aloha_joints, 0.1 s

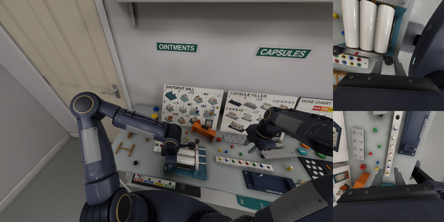R joints -25 17 -46 102 -8 59 60, 412 -340 174, 0 0 -100, -97 -26 0, 31. L joints 14 48 69 124 -59 74 8, 300 39 121, 0 0 -100, -99 -12 0, 31. Torso joints 588. Base. Camera 54 14 706, 71 13 -69, 18 -98 0
[0.251, 0.833, 1.212, 2.162, -1.032, 1.293, 0.140, 0.29, -0.440, 0.299, -0.795, 1.784, -0.133, 1.034, 1.050, 0.28, 0.588, 0.000, 0.000, 0.000]

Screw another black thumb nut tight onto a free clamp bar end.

[0.211, 0.765, 1.133, 2.161, -0.979, 1.224, 0.570, 0.29, -0.439, 0.300, -0.795, 1.785, -0.133, 1.033, 1.049, 0.28, 0.589, 0.000, 0.000, 0.000]
